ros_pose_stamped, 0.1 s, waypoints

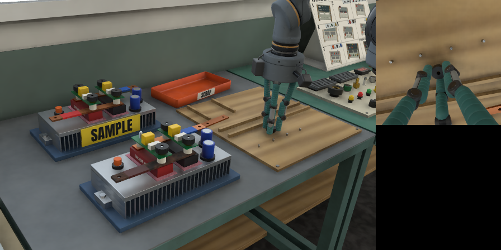R 45 -441 27, 0 1 -100, 87 49 1, 22. Camera 829 139 494, -58 -68 -45, -78 63 6
pose: {position: {x: 0.0451, y: -0.4408, z: 0.0268}, orientation: {x: 0.503, y: 0.864, z: 0.004, w: 0.000}}
gripper: {position: 0.0224}

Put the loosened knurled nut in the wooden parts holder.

pose: {position: {x: 0.0453, y: -0.4407, z: 0.0269}, orientation: {x: 0.502, y: 0.865, z: 0.004, w: 0.001}}
gripper: {position: 0.0406}
